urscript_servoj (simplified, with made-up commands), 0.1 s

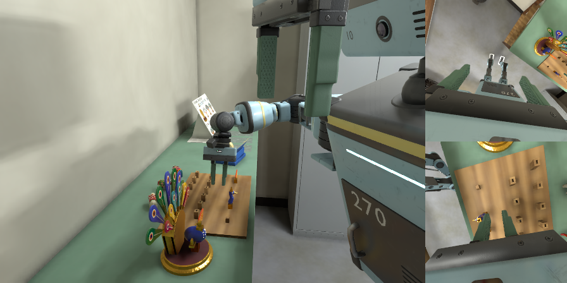R joints 110 106 -96 116 102 -76 118, 310 -505 111, 12 26 -96, 93 -36 2, 26. L joints 151 23 -81 88 -50 113 -103, 365 94 486, 0 0 -100, 0 -100 0, 110. Torso joints 463. Base. Camera 503 379 525, -18 -94 -28, -98 20 -1
right: servoj([1.9233, 1.8573, -1.6785, 2.0161, 1.7774, -1.3275, 2.0607])
right: rq_move(195)
left: servoj([2.6329, 0.4061, -1.4157, 1.5343, -0.8678, 1.9756, -1.8054])
left: rq_move(0)
set_torso([0.463])
set_base([0.000, 0.000, 0.0000])

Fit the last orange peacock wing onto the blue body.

right: servoj([1.8914, 1.9248, -1.6775, 1.9099, 1.8101, -1.3484, 1.8754])
